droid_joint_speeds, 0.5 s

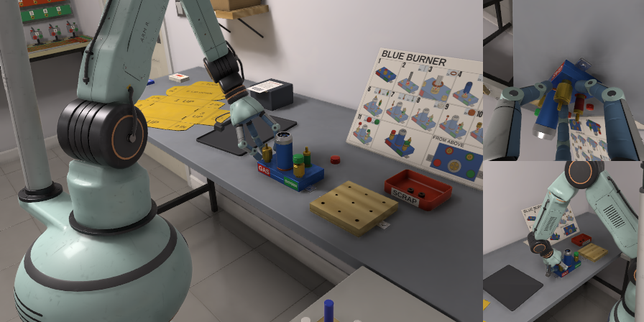R joints -13 25 120 -47 49 58, 380 -42 919, -3 -55 -84, 99 -11 3, 41, tips 0 -28 147, 25 15 147, -25 14 147. Torso joints 276. Base. Camera -367 -664 1404, 64 61 -46, 65 -75 -9

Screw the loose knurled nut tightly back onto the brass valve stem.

[0.00, 0.00, 0.00, 0.00, 0.00, -2.00, 0.71, 0.000, 0.000, 0.000, 0.000, 0.000, 0.000, 0.000, 0.000, 0.000, 0.000, 0.000, 0.000, 0.000]
